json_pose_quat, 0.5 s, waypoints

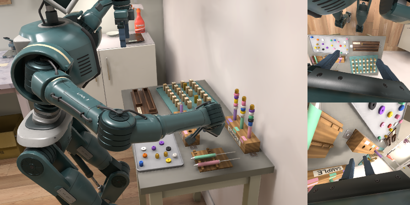R 521 -108 876, -8 75 -65, -86 28 43, 26. L 245 153 1125, 0 0 -100, 0 100 0, 110. Base. Camera 423 -1051 1478, -6 88 -47, 100 4 -6
{"right": {"position": [0.521, -0.108, 0.876], "rotation": [0.172, -0.464, 0.781, 0.380], "gripper": 0.026}, "left": {"position": [0.245, 0.153, 1.125], "rotation": [0.000, -0.001, 1.000, -0.001], "gripper": 0.110}, "base": [0.000, 0.000, 0.000]}

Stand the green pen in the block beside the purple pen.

{"right": {"position": [0.536, -0.149, 0.870], "rotation": [0.020, -0.325, 0.921, 0.214]}}
